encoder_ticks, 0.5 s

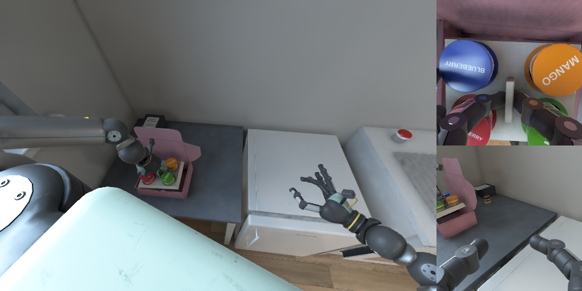R joints -9 46 -10 116 -42 15 124, 459 -112 249, 39 90 -20, 92 -40 0, 44, tips 0 -32 145, 23 103 129, 0 30 147, -23 103 129. L joints 89 94 -122 130 -52 -33 -133, 335 431 137, 25 9 -96, 35 -94 0, 3, tips 0 11 145, 23 -79 145, 0 -9 146, -23 -78 145. Torso joints 915. Base. Head 26 52. Camera 120 34 784, 55 27 -79, 44 -90 0
1947,2571,1940,3370,1574,2218,3454,44,0,-32,145,23,103,129,0,30,147,-23,103,129,3059,3117,655,3533,1456,1677,531,3,0,11,145,23,-79,145,0,-9,146,-23,-78,145,915,0,0,2048,2344,2641

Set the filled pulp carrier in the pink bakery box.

1946,2571,1940,3371,1574,2219,3453,44,0,-33,145,23,103,129,0,30,147,-23,103,129,2970,3021,602,3421,1639,1676,454,0,0,-1,139,23,-79,145,0,9,138,-23,-78,145,915,0,0,2048,2343,2640
